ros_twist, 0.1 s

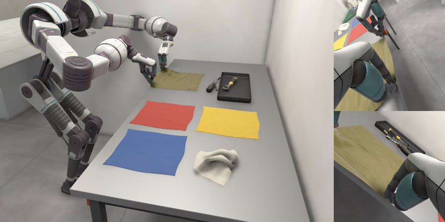R 584 -21 900, 11 3 -99, 98 18 11, 0, tips 12 56 149, 27 61 153, 9 56 79. L 596 227 901, 1 -1 -100, -7 100 -1, 0, tips 22 -49 151, 25 -68 153, 9 -55 79. Base. Camera 1040 -1446 1435, -22 87 -44, 97 24 0

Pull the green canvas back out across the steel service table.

right_twist: {linear: {x: -0.040, y: 0.001, z: -0.036}, angular: {x: -0.04, y: 0.08, z: 0.00}}
right_gripper: {position: 0.000}
right_thumb: {thumb_x: 0.000, thumb_y: 0.000, thumb_z: 0.000}
right_index: {index_x: 0.000, index_y: 0.000, index_z: 0.000}
right_middle: {middle_x: 0.000, middle_y: 0.000, middle_z: 0.000}
left_twist: {linear: {x: -0.037, y: 0.002, z: -0.041}, angular: {x: 0.00, y: 0.00, z: 0.00}}
left_gripper: {position: 0.000}
left_thumb: {thumb_x: 0.000, thumb_y: 0.000, thumb_z: 0.000}
left_index: {index_x: 0.000, index_y: 0.000, index_z: 0.000}
left_middle: {middle_x: 0.000, middle_y: 0.000, middle_z: 0.000}
cmd_vel: {linear: {x: 0.000, y: 0.000}, angular: {z: 0.00}}
